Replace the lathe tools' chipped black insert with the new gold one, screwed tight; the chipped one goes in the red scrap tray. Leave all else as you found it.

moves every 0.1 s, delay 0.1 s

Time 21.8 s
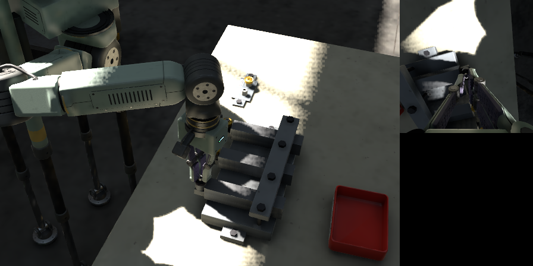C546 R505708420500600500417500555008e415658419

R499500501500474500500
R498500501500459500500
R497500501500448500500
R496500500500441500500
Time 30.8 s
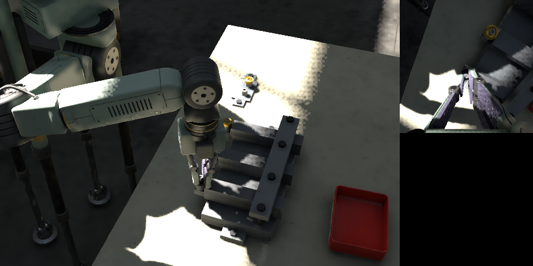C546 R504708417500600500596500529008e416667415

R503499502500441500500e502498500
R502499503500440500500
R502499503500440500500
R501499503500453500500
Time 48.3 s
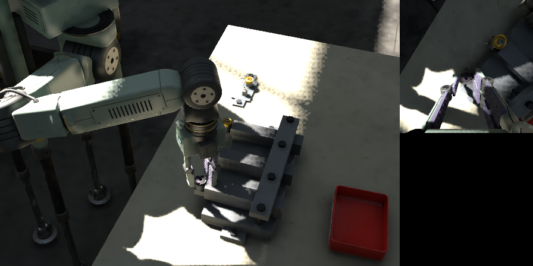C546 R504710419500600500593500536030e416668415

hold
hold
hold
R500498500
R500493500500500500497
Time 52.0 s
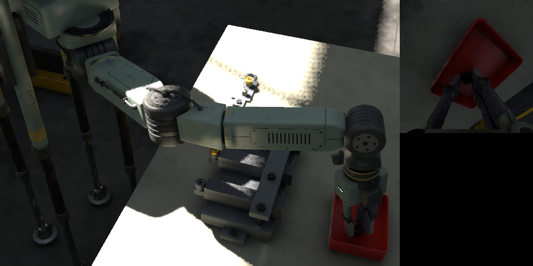C546 R584723398514599490592491537023e489676428

R500503500
R500502500
hold
hold
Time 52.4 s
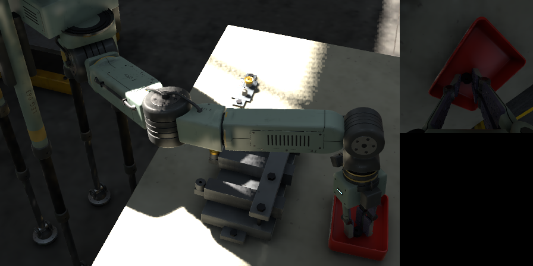C546 R583724398514598490592490537023e488677427

R500502500500500500508
hold
hold
hold
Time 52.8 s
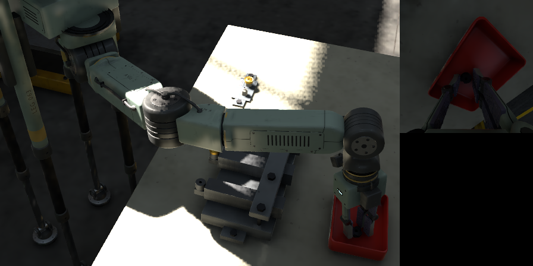C546 R584724398514598490592490537030e488677427

R500498500
R500492500
R500484500
R500477500
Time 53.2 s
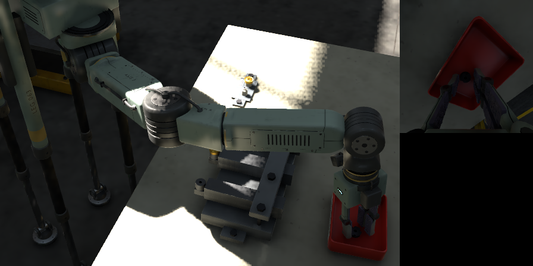C546 R583723398514598490592491537031e488676428

R499469503
R498457507500499500500
R493457517499498499500
R487466532499497499500
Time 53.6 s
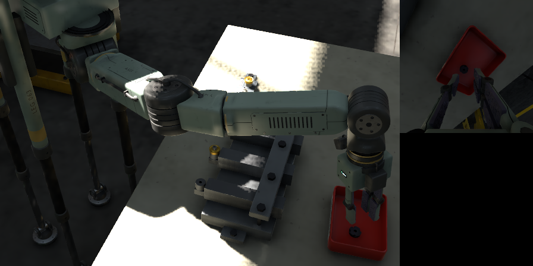C546 R583710400514598490592490538031e490670430

R482481543499496499500
R480492550499495499500
R479499552499495499500
R479501553499495499500
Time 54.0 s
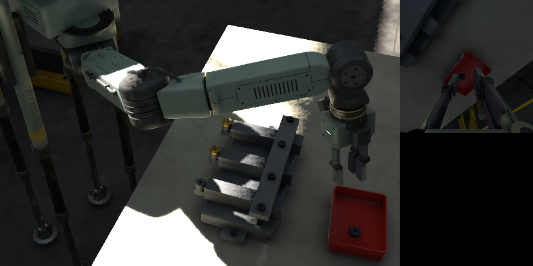C546 R576699416517598488590489543031e478663425

R479501553500496499500
R479501552500496500500
R479501551500495500500
R480501552500495499500
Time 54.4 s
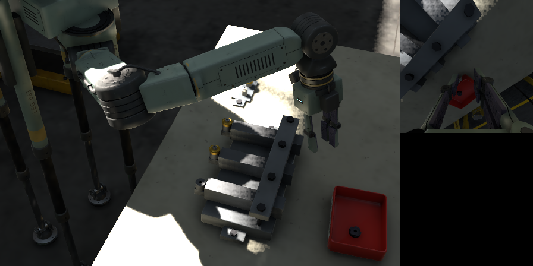C546 R566700439520597487586489549031e469660422

R479501553499496499500e499501499
R479500554499496499500e506507499
R480501552500495500500e508503502
R479501553499495500500e508494506
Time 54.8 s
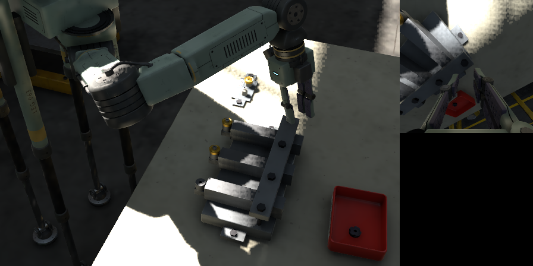C546 R557699461523596487583488555031e468659422

R479500553499496499500e510491508
R479500553499496499500
R480501551499495500500e521498511
R480501552499495499500e528504513
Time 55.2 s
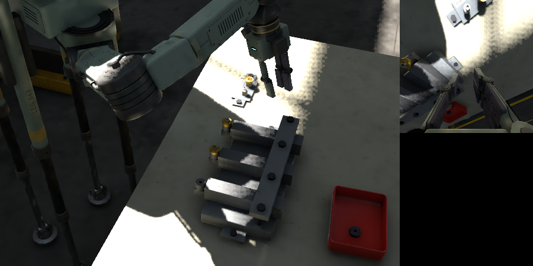C546 R547700484526596486579488561031e472655425

R480503553499495499500e528499516
R480507551499496499500e526491521
R481512546499496500500e528497521
R484519540499495500500e532510519
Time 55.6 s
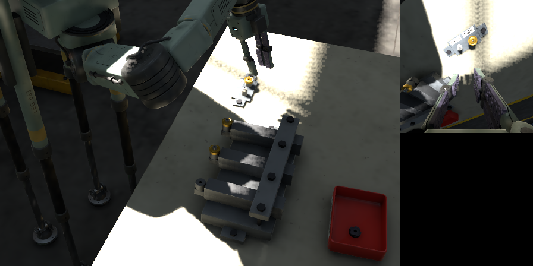C546 R538701506528595485574488566031e483654433

R489523529499495499500e526513514
R493525518498496499500e518510509
R496521508499497499500e508506504
R498516503499497500500e504505500
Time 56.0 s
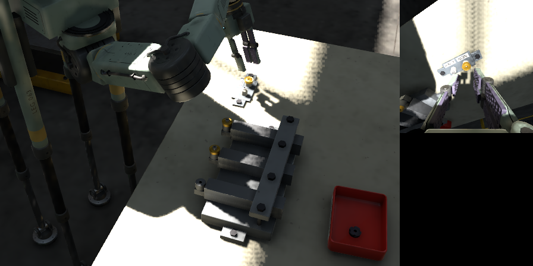C546 R532710519531594484569489571031e494657440

R500510501500498500500
hold
hold
hold
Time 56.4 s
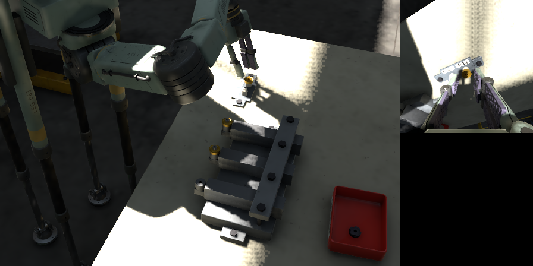C546 R532715520532594485567489573031e495659440

R504500498504500509500
R508499496509500518500
R508499495511500521500
R506500497510500519500
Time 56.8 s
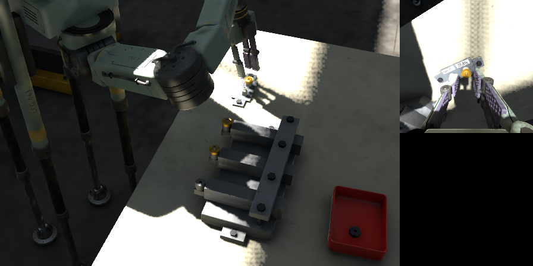C546 R533715519519598491568494573031e496663438

R503500499506500512500
hold
hold
R500500500500500500500
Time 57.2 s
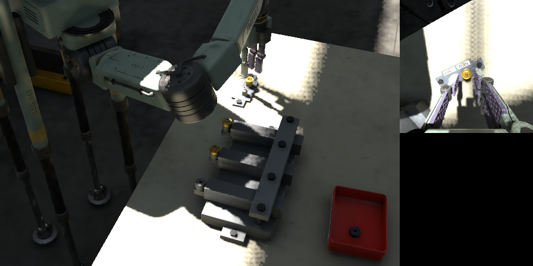C546 R535715518500600500569500573031e497669437

hold
R500502500
R500506500
R500508499
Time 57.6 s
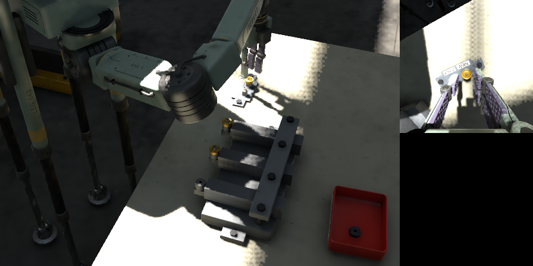C546 R535715518500600500569500573031e497669437

R500508499
R500507500
R500507500
R500507500
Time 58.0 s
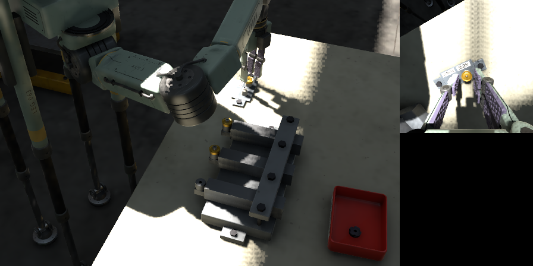C546 R535718518500600500569500573031e497671437

R500506500
R500505500
hold
hold
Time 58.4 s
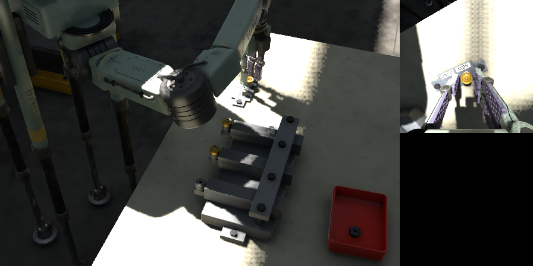C546 R535721518500600500569500573031e498672437

hold
R500500500500500500489
hold
hold
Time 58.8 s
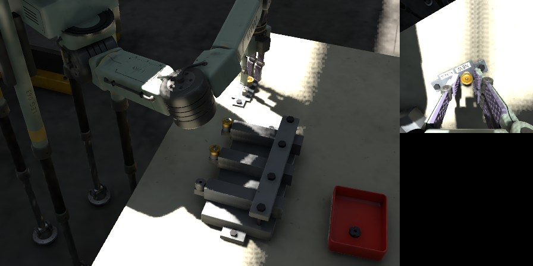C546 R535721518500600500569500573028e498672437

hold
R500498500
R500495500
R500488500
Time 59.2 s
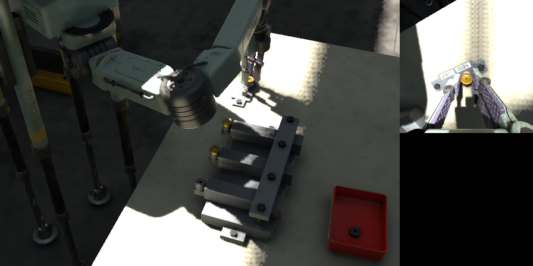C546 R535721518500600500569500573023e498672437

R500480499
R499471495
R496462488
R492463475
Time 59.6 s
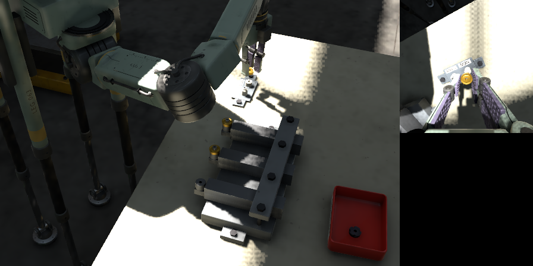C546 R535711516500600500569500573023e496668437

R487474461e466489478
R485487451e454491472
R484496448e453499472
R483499447e450501474
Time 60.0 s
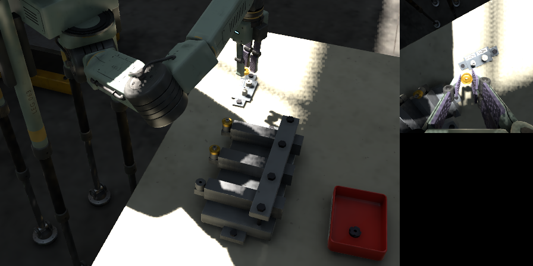C546 R529701499500600500569500573023e483663428

R483500448e448499478
R482500447e449502482
R483500446e447497487
R484501447e451500490
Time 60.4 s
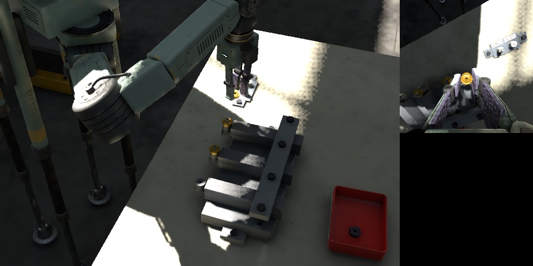C546 R522701475500600500569500573023e461664417

R483500448e453500494
R483500446e453499497
R483500446e458500499
R483500448e461495503
